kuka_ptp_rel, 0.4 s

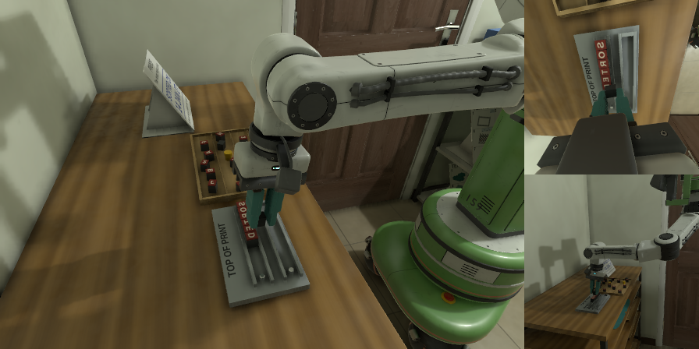R joints -77 68 88 78 -67 -80 81, 800 293 80, 13 0 -99, -98 -14 -13, 19. Torso joints 532. Base. Camera 863 634 412, -15 -79 -59, -98 18 0

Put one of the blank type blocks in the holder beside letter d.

PTP_REL {A1 0.74, A2 -0.30, A3 -0.85, A4 -4.93, A5 -0.28, A6 2.44, A7 7.65}
GRIP(0.0)
